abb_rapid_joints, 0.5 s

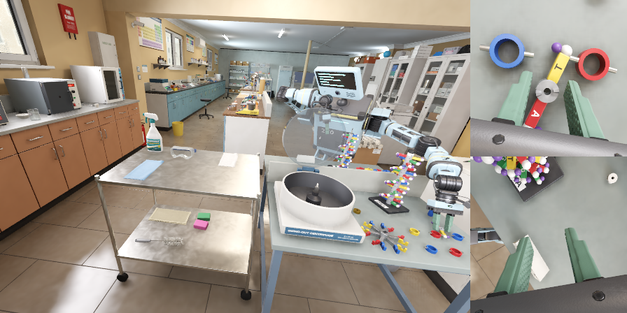R joints 149 24 -93 115 -59 72 -16, 370 -1 281, -7 26 -96, 97 25 0, 36. L joints 110 56 -95 48 -94 54 23, 636 627 21, 33 18 -93, 48 -88 0, 36. Torso joints 347. Base. Camera 1778 285 618, -74 -55 -40, -62 79 6
T_ROB_R: MoveAbsJ [149.2,24.2,-93.2,115.0,-59.2,72.2,-15.6], vmax, fine, tool0;
T_ROB_R: g_MoveTo 35.9;
T_ROB_L: MoveAbsJ [109.6,56.3,-95.3,47.5,-93.6,54.0,23.2], vmax, fine, tool0;
T_ROB_L: g_MoveTo 36.1;
Set_torso [346.6];
Set_base [0.0,0.0,0.0];

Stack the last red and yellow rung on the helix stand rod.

T_ROB_L: g_MoveTo 0.2;
